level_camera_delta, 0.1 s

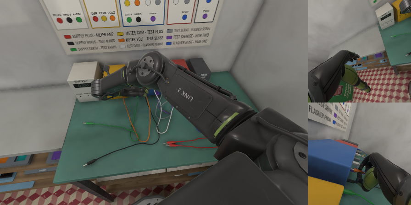R -37 498 504, 46 79 40, 86 -50 0, 0, tips 16 35 107, 19 54 108, 6 46 63, -10 43 55, -22 42 51. L -435 318 35, 1 100 0, 49 0 -87, 96, tips 15 12 123, 21 -106 124, 4 -106 125, -13 -107 122, -28 -104 102. Base. Head -29 49. Camera 575, 0 76 65, 100 0 0

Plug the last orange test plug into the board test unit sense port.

R501499500500500500501t504520487i504481485m500500500r500500500l500500500 L500500500 B500500500
